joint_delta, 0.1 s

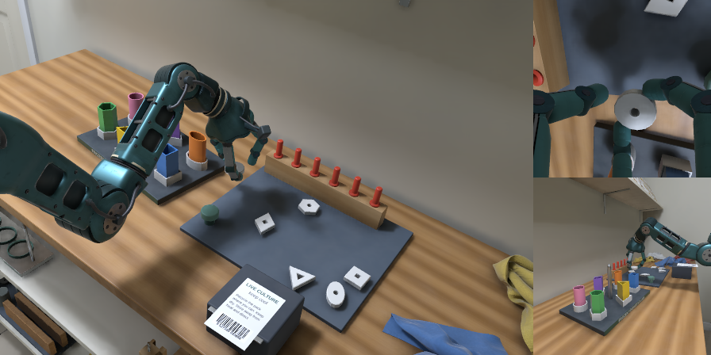R joints -10 27 98 -35 -79 -146, 603 -3 99, 23 -16 -96, -81 52 -28, 40, tips 0 -24 150, 27 15 152, -27 15 152. Torso joints 686. Base. Camera -79 -485 711, 68 41 -61, 58 -81 10

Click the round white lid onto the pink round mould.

R452543498529482453485t500500500i491494497m509494497 B500500500
